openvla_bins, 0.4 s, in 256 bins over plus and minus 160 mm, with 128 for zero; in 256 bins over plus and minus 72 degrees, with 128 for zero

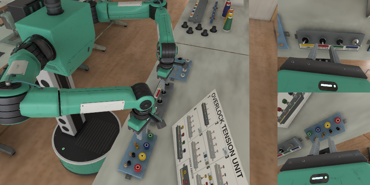R 13 163 815, 2 72 69, -58 57 -58, 27. L 137 -44 1089, 2 71 70, -47 62 -62, 37. Base. Camera 848, -2 -71 -70

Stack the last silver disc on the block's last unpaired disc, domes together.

128 128 128 128 128 128 62 155 80 176 127 122 122 87 128 128 128
